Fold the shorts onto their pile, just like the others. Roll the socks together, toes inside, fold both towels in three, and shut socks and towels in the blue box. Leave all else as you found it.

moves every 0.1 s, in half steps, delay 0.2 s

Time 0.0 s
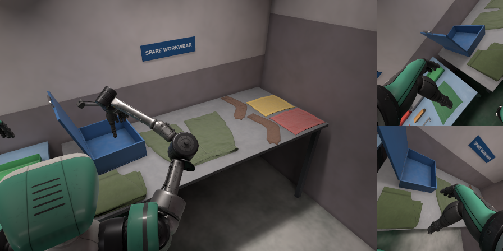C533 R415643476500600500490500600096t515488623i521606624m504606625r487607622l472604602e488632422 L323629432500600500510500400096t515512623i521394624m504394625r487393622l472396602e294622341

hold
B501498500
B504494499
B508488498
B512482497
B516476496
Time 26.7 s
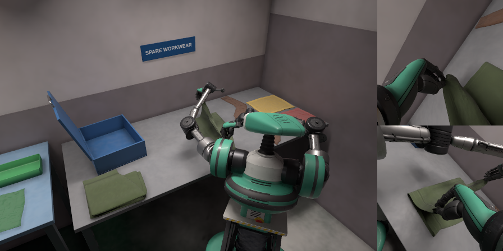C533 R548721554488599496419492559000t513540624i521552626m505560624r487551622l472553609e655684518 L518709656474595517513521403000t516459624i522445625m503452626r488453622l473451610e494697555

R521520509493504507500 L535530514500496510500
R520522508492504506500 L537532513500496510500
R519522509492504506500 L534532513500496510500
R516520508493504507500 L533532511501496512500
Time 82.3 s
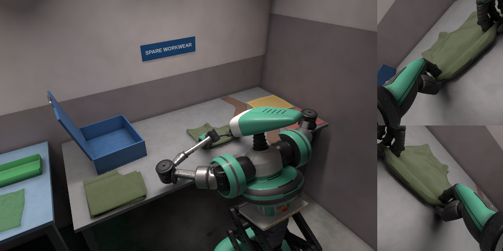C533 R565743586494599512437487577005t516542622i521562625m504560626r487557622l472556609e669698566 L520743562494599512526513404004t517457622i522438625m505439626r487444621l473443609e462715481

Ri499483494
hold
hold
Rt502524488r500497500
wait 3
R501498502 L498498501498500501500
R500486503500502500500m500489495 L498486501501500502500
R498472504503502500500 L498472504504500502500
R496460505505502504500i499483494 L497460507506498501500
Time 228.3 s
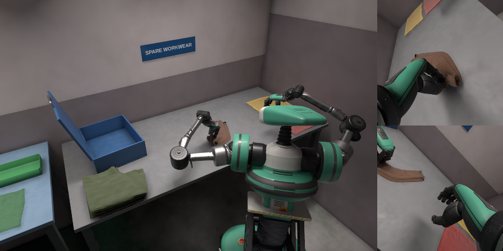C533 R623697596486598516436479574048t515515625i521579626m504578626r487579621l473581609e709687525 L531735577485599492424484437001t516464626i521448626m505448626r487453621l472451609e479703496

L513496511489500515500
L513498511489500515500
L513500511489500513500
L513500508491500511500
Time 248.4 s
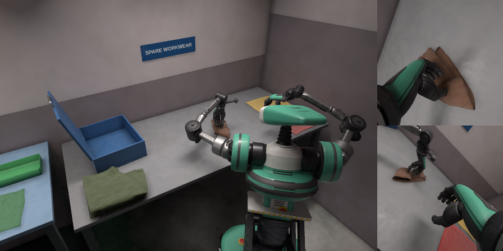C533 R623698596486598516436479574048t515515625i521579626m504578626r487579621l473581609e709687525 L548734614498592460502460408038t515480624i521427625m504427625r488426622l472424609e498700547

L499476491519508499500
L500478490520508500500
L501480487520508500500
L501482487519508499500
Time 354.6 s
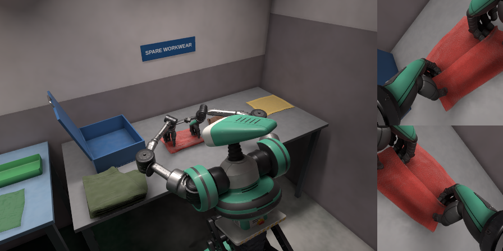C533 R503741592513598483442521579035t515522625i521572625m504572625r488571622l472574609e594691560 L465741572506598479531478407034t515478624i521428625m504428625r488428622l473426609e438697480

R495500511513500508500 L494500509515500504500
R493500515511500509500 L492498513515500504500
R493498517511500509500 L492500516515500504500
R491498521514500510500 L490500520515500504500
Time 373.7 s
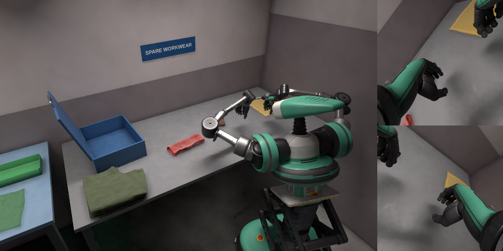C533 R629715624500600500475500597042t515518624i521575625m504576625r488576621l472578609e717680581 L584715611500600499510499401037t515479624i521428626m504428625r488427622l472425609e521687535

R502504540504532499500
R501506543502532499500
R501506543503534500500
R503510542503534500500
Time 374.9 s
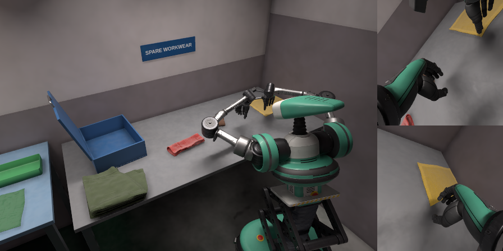C533 R631722650502600505542495590043t515518624i521576625m504576625r488577621l472578609e696681587 L584715611500600499510499401037t515479624i521428626m504428625r488427622l472425609e521687535

R511526539503532500500
R511534536501530502500
R512542533500526503500
R511544526498522501500
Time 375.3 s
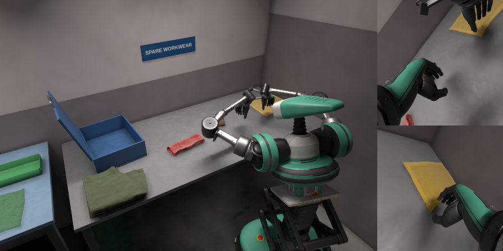C533 R634727658504600505561494579043t515518624i521576625m504576625r488577621l472578609e688684588 L584715611500600499510499401037t515479624i521428626m504428625r488427622l472425609e521687535

R510538520500516500500
R504522509
hold
R499498498500500500500
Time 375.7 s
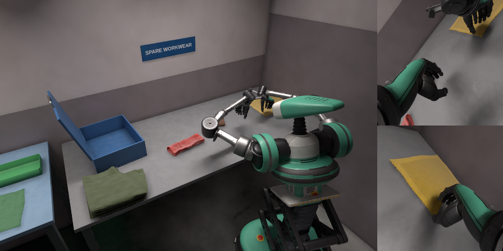C533 R635735662504600504570495571043t515518624i521576625m504576625r488577621l472578609e683688589 L584715611500600499510499401037t515479624i521428626m504428625r488427622l472425609e521687535

hold
hold
hold
R501510502500502500500
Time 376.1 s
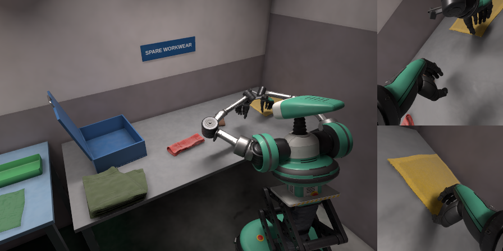C533 R635735662504600504570495571043t515518624i521576625m504576625r488577621l472578609e682688589 L584715611500600499510499401037t515479624i521428626m504428625r488427622l472425609e521687535

R503520505
R503526505
R505524507500502503500
R503524505
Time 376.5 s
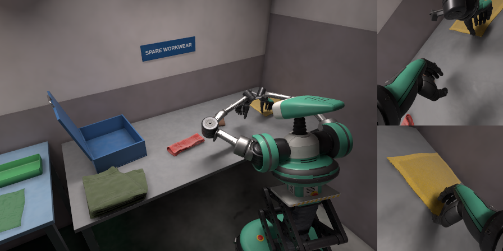C533 R636739663504600503571495570043t515518624i521576625m504576625r488577621l472578609e682690589 L584715611500600499510499401037t515479624i521428626m504428625r488427622l472425609e521687535

R503524505
R501516502
hold
hold
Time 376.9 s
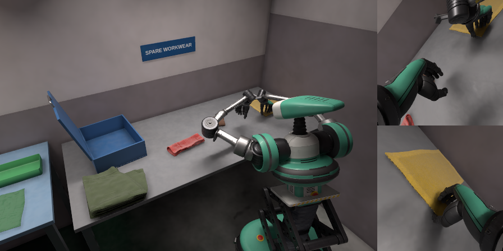C533 R636743664503600503572496570043t515518624i521576625m504576625r488577621l472578609e682692590 L584715611500600499510499401037t515479624i521428626m504428625r488427622l472425609e521687535

R500498500500502500500
R500498500
R500500500
R500502500
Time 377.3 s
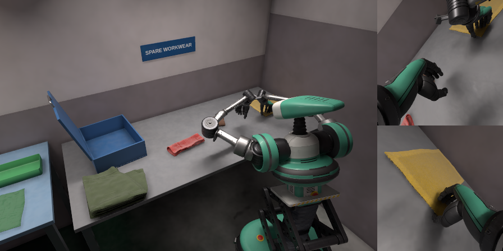C533 R636743664503600503572496569043t515518624i521576625m504576625r488577621l472578609e682692589 L584715611500600499510499401037t515479624i521428626m504428625r488427622l472425609e521687535

R502506499
R502506499
R500506500
R500506500
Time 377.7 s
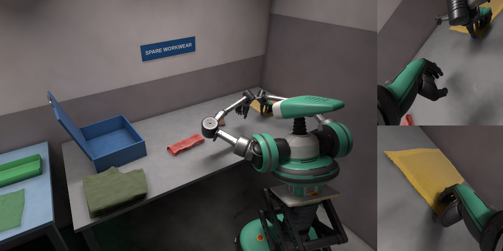C533 R636744664503600503572496569043t515518624i521576625m504576625r488577621l472578609e682693590 L584715611500600499510499401037t515479624i521428626m504428625r488427622l472425609e521687535

R500508500
hold
hold
hold
hold
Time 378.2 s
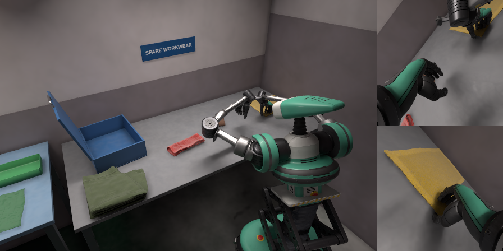C533 R636744664503600503572496569043t515518624i521576625m504576625r488577621l472578609e682693590 L584715610500600499510499401037t515479624i521428626m504428625r488427622l472425609e521687535

R500508500t500499500m500501500
Ri500501501
R500506500
Rm500501501
Rt499499501
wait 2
Rt500505500i500494500m500495500r500495500l500494500
Rt500506500
Ri500493500m500495500l500494500
Rt500506499i500492499m500495500r500496500l500494500
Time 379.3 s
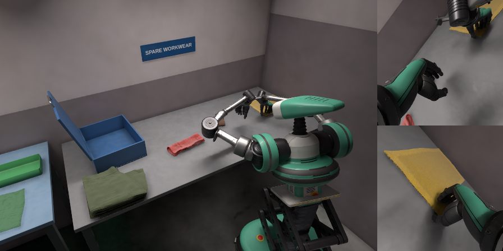C533 R636744664503600503572496569038t515520625i521573626m504573625r488573621l472574609e682693590 L584715610500600499510499401037t515479624i521428626m504428625r488427622l472425609e521687535

Rt500506499i500492499m500495500r500496500l500495500
Rt500505499i500493499m500495500r500496500l501495500
Rt500504500i500494500m500495500r500496500l501495500
Rt500503500i500495500m500495500r500496500l500495500
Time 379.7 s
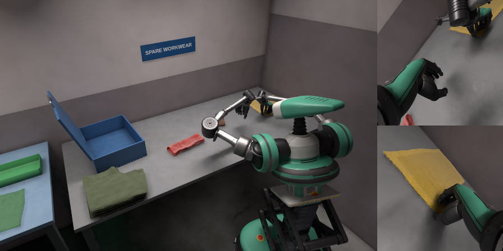C533 R636744665503600504572495569024t515527624i521565625m504567625r488568621l472567609e682693590 L584715610500600499510499401037t515479624i521428626m504428625r488427622l472425609e521687535

Rt500503500i500494500m500496500r500496500l500495500
R499508498t500504500i500493499m500496500r500496500l500495500
Ri500493499m500496500r500496500l500495500
Rt500504500i500493499m500496500r500496500l500495500
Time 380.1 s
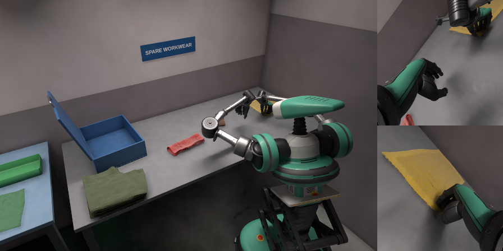C533 R636744665503600504572495569015t515531624i521560626m504562625r488563621l472560609e682693590 L584715610500600499510499401037t515479624i521428626m504428625r488427622l472425609e521687535

Rt500504500m500496500r500496500l500495500
Rt500504500i500495500m500496501r500496500l500495500
Rt500504500i500495500m500496501r500496500l500495500
R499506498t500505500i500494500m500496500r500496500l500495500
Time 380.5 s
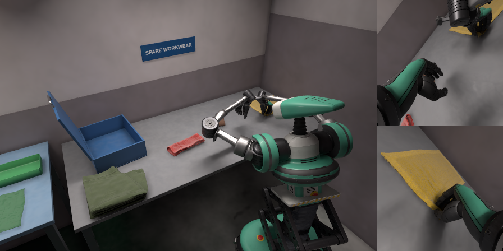C533 R636744665503600504572495569007t515534624i521556626m504557625r488558621l472555609e682693590 L584715610500600499510499401037t515479624i521428626m504428625r488427622l472425609e521687535

Rt500505500i500493499m500495500r500496500
Rt500507500i500498499m500495500r500495500l501497500
Rt500505499m500494500r500495500
Rt500503498m500494499r500495500
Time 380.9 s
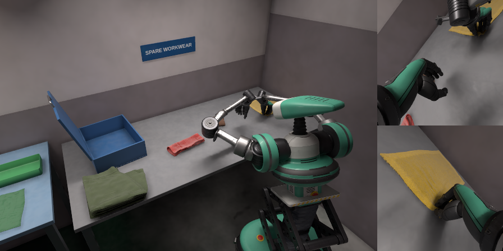C533 R636744665503600504572495569002t515535626i521552626m504553626r487552622l472549609e682693590 L584715610500600499510499401037t515479624i521428626m504428625r488427622l472425609e521687535

Rt500512497i500493498m500497499r500495500
Rt502525491i499488495m501495496
Rt504537484i498482492m501493495
R497506500t504538482i497479491m501491495
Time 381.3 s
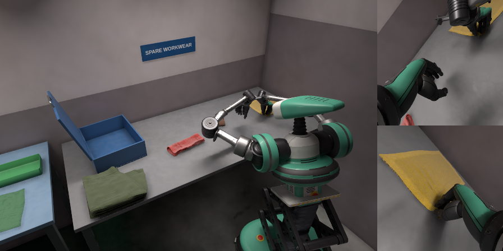C533 R636744664503600503572496569000t516537625i522551626m504551625r487547622l473548609e682693590 L584715610500600499510499401037t515479624i521428626m504428625r488427622l472425609e521687535

hold
hold
R499508498
hold
hold
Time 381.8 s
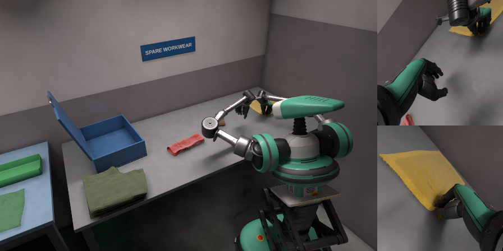C533 R636744664503600503572496569000t516538625i522551626m505551625r487547622l473548609e682693590 L584715610500600499510499401037t515479624i521428626m504428625r488427622l472425609e521687535

hold
hold
hold
R500506500
hold
R500508500
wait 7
R500506500
hold
hold
R500498497500498497500
R500494493
R503488488504496495500
R504484482505494494500
R507484478504492495500
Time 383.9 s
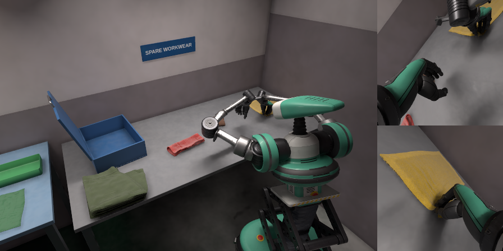C533 R636743663505600504571494570000t516538625i522551626m505551625r487547622l473548609e683692590 L584715611500600499510499401037t515479624i521428626m504428625r488427622l472425609e521687535

R508492477500492497500
R511496475500492500500
R513496473500492500500
R515496470500492500500
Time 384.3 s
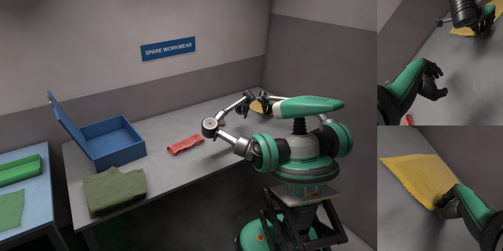C533 R638741659507600507567490574000t516538625i522551626m505551625r487547622l473548609e689690589 L584715611500600499510499401037t515479624i521428626m504428625r488427622l472425609e521687535

R514498468500492497500
R513498473
R509498481500496500500
R505498489
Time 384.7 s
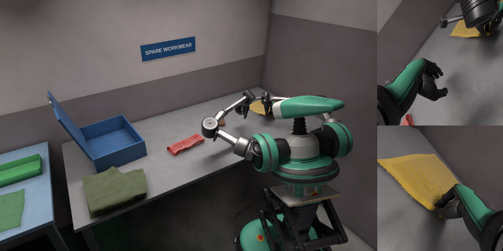C533 R641740653507599508563489577000t516538625i522551626m505551625r487547622l473548609e696688589 L584715611500600499510499401037t515479624i521428626m504428625r488427622l472425609e521687535

R502500496
hold
hold
hold
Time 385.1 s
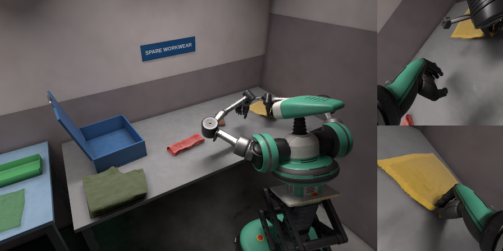C533 R642740652507599508562490578000t516538625i522551626m505551625r487547622l473548609e698688588 L584715611500600499510499401037t515479624i521428626m504428625r488427622l472425609e521687535

R504500492500498500500 L501500502500504500500t500504500i500496500m500496500r500496500l500496500
R507500485500496500500 L502500506500508500500
R511498477500494500500 L503500510502512499500
R515498472500494500500 L505500514503514500500
R518498467500492500500 L506502515503516500500
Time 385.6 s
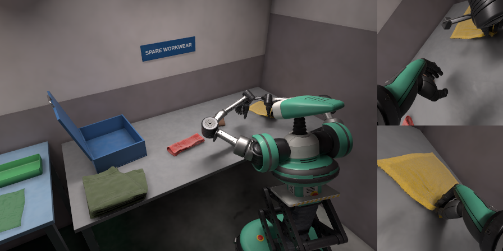C533 R642740650507599508561490579000t516538625i522551626m505551625r487547622l473548609e701688588 L585715611500600499506499400043t515482624i521424626m504424625r488424622l472422609e521688535

R520500463500492500500 L510504517502520499500
R519500462500490500500 L511504519502520499500
R519500462500490500500 L512504521502520499500
R519498462500490500500 L514504520503520500500
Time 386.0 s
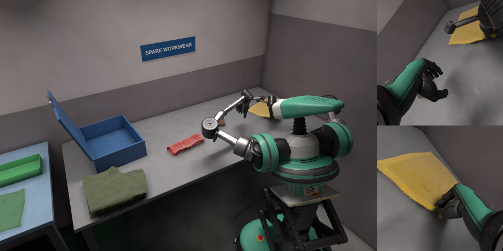C533 R647740642506599509556489582000t516538625i522551626m505551625r487547622l473548609e709687586 L586716615500600501492501400044t515483624i521424626m504424625r488423622l472421609e521689536

R520500463499492498500 L517506520503520500500
R520500463499492498500 L520506520502520499500
R520500463498490501500 L522506524502520499500
R522498462498488501500 L525508524502520499500
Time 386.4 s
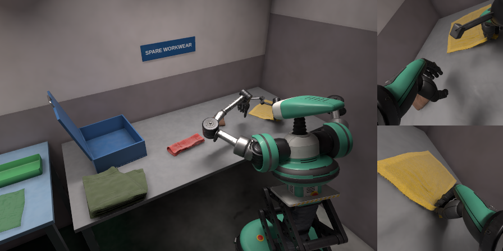C533 R651740635506599509550489586000t516538625i522551626m505551625r487547622l473548609e716687583 L590717620500600502478502402044t515483624i521424626m504424625r488423622l472421609e523691539

R523498464500488500500 L529510523502520499500
R523500464500490500500 L530512525502520499500
R522500465500490500500 L531514527503520500500e522502524
R522500465499488498500 L535514529503520500500
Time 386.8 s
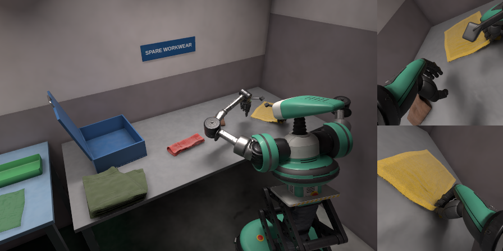C533 R655740629505599510544489589000t516538625i522551626m505551625r487547622l473548609e725687579 L594719624501600503466503406044t515483624i521424626m504424625r488423622l472421609e526693544

R523500464499488498500 L537512528502520499500
R523500467497490500500 L536514526502518499500
R521500470498492501500 L533512523503516498500
R515500477500492500500 L528510519502514499500
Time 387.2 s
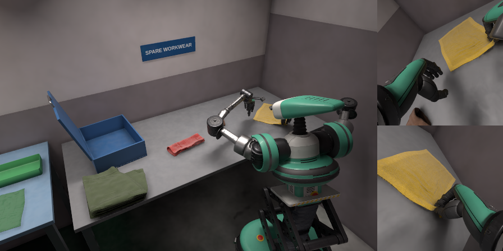C533 R659741621504599510537489592000t516538625i522551626m505551625r487547622l473548609e732688575 L602721630502600503453504412044t515483624i521424626m504424625r488423622l472421609e532694549

R512500482500494500500 L522508514502510499500
L513504508
R502498496 L504502502
hold
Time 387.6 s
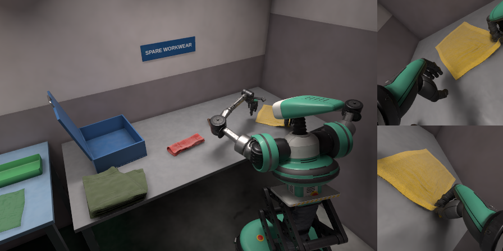C533 R662741617504599510532489594000t516538625i522551626m505551625r487547622l473548609e736689571 L607724634503600504446505416044t515483624i521424626m504424625r488423622l472421609e535696552

hold
hold
L510504500
L520510500500502500500
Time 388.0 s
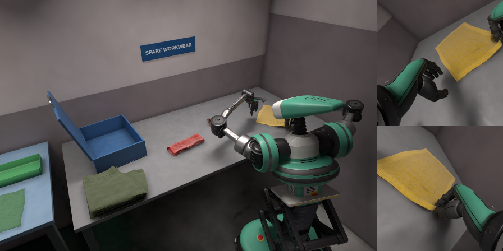C533 R662740617504599510532490594000t516538625i522551626m505551625r487547622l473548609e736689571 L607724634503600504446505416044t515483624i521424626m504424625r488423622l472421609e535696552

L532518500
L539524499
L543530499500502503500
L539534499e519502513
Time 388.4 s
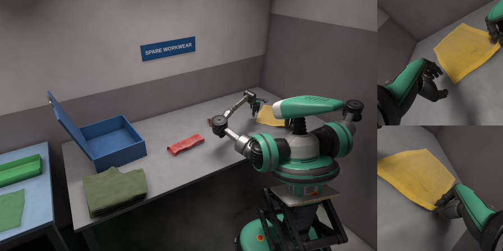C533 R662740617504599510532490594000t516538625i522551626m505551625r487547622l473548609e736689571 L613727634503600504445505417044t515483624i521424626m504424625r488423622l472421609e538697554

L530536498
L523538498
L519540499
L513542498
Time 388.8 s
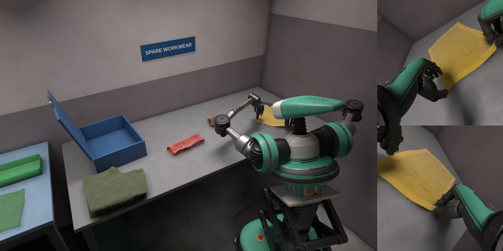C533 R662740617504599510532490594000t516538625i522551626m505551625r487547622l473548609e736689572 L620736634502600504444504417044t515483624i521424626m504424625r488423622l472421609e541698557

L509536499
L506528498500502500500
L502514499
hold
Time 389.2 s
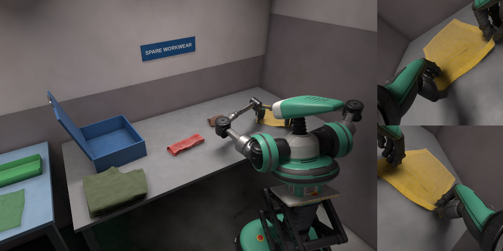C533 R662740617504599510532490594000t516538625i522551626m505551625r487547622l473548609e736689572 L621742634502600504444504417044t515483624i521424626m504424625r488423622l472421609e542702557

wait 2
L502500499
L500504500
L500506500
L500506500
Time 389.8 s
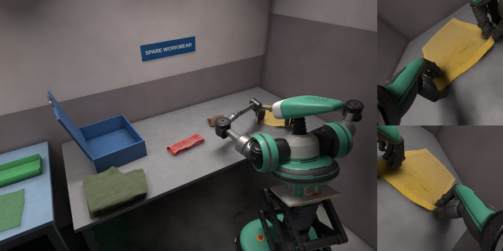C533 R662740617504599510532490594000t516538625i522551626m505551625r487547622l473548609e736689572 L621743634502600504444504418044t515483624i521424626m504424625r488423622l472421609e542702557

L500506500
L502506499
L500508500
hold
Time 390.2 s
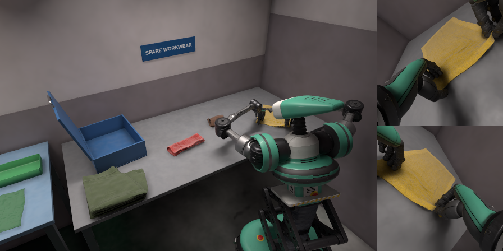C533 R662740617504599510532490594000t516538625i522551626m505551625r487547622l473548609e736689572 L621744634502600504444505417044t515483624i521424626m504424625r488423622l472421609e542703557

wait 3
R500500500 Lm500499500
hold
L499506498
hold
hold
Lt501500501
hold
Lm500499501
Li500500499
Lm500500501
Lt500497500i500503500m500503500r500503500l500504500
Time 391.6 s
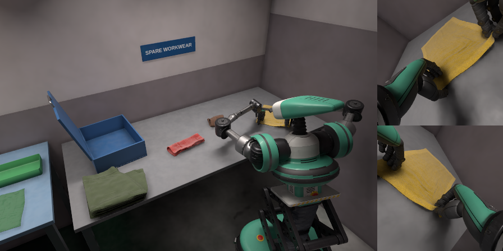C533 R662740617504599510532490594000t516538625i522551626m505551625r487547622l473548609e736689572 L621744634502600504444504417044t515482625i521424625m504423626r488423622l472421609e542703557

Lt500494500i500504501m500506500r500505500l500506500
Lr500505500l500506500
Lt500493500i500505500m500506500r500505500l500506500
Lt500493500i500506500m500506500r500505500l500505500
Li500506500m500506500r500505500l500505500
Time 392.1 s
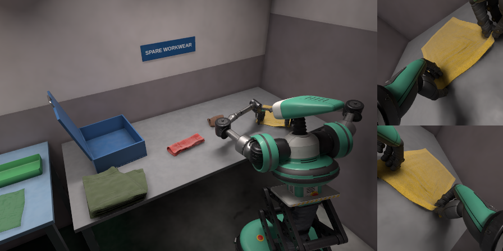C533 R662740617504599510532490594000t516538625i522551626m505551625r487547622l473548609e736689572 L621744634502600504444504418036t515479625i521428626m504429626r488429622l472428609e542703557

Lt500492499i500506500m500506500r500505500l500505500
L500506500t500492499i500506499m500506499r500505500l500505500
Lt500493499i500507499m500506499r500505500l501505500
L500506500t500495500i500506500m500506500r500505500l501505500
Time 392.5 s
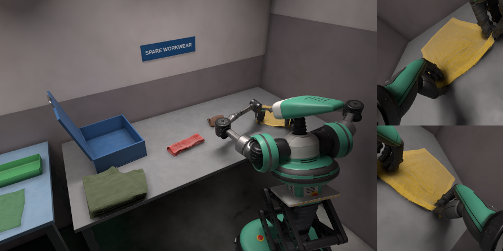C533 R662741617504599510532490594000t516538625i522551626m505551625r487547622l473548609e736689572 L622744634502600504444505418020t515471625i521436625m504437625r488436622l472436609e542703557

L499506498t500496500r500505500l500505500
Lt500495500i500505500m500505500r500506500l500505500
L497508500t500495500i500506500m500506500r500506500l500505500
Lt500495500i500506500r500506500l500505500
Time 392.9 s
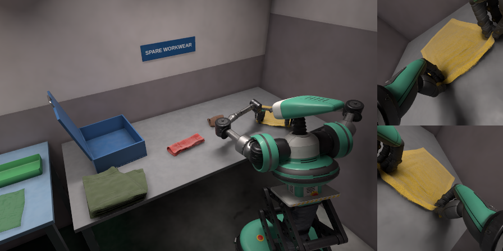C533 R662740617504599510532490594000t516538625i522551626m505551625r487547622l473548609e736689572 L622744634502600505444505418009t515466625i521441626m504442626r488443622l472442609e542703557

Lt500494500i500507500m500506500r500506500l500505500
Lt500493499i500507499m500506499r500506500l500505500
Lt500492499i500508498m500501499r500506499l500505500
Lt501488497i499508498m500504498
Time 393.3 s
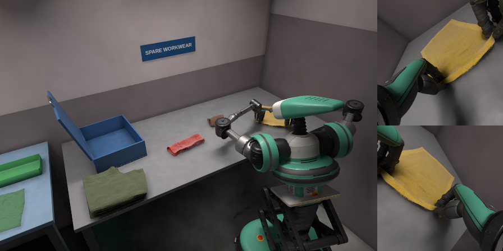C533 R662740617504599510532490594000t516538625i522551626m505551625r487547622l473548609e736689572 L622744634503600505444505418003t515464626i521446627m504445626r487450622l472449609e542703557

Lt502476491i498514495m501508497
L499508498t504466484i498520491m501511495
Lt504463482i498521491m501511495
hold
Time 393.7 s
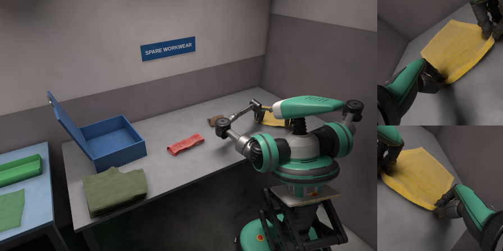C533 R662740617504599510532490594000t516538625i522551626m505551625r487547622l473548609e736689572 L622744634502600504444505418001t515462626i520447626m504447626r487453621l472451609e542703557

hold
Lm500511495
hold
hold
Lt504463482
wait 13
R501496502 L497500500500500500500
R501492502 L498490501502500499500
R502482503 L500476503505500497500
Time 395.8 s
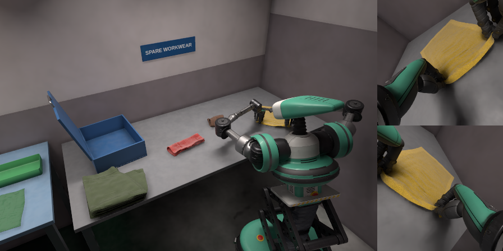C533 R662740617504599510532490594000t516538625i522551626m505551625r487547622l473548609e736689571 L622744634502600504444505418000t515462625i522448626m503448626r488453621l472451609e542703557

R503476505 L501462504507500495500
R503468505 L501456504507500495500i497521491
R502464506502500499500 L502458506
R503462508503500498500e500484497 L503460508503500498500
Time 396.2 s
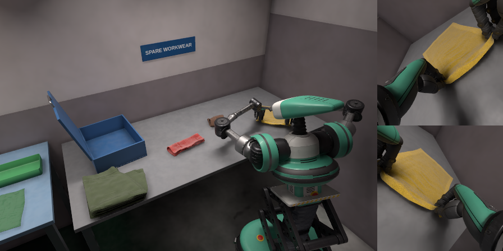C533 R663737618504599510532490594000t516538625i522551626m505551625r487547622l473548609e736688571 L622738635505600507444509418000t516462625i522448626m503448626r488453621l472451609e541701557

R503462508504500499500e500482493 L504458509503500498500i498522490
R504458509 L504456509
R504458509503500498500 L504458509502498499500
R504464509 L504464509503500498500
